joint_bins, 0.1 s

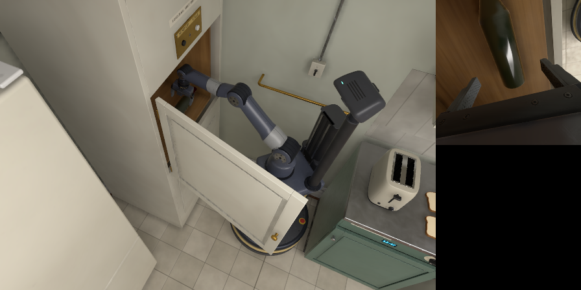R joints 55 59 31 2 79 -101, 454 -553 149, 14 -14 -98, -70 69 -20, 110. Torso joints 535. Camera 671 628 1389, -20 -53 -82, -94 34 1

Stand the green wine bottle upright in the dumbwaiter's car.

128 129 126 128 129 128 255 128
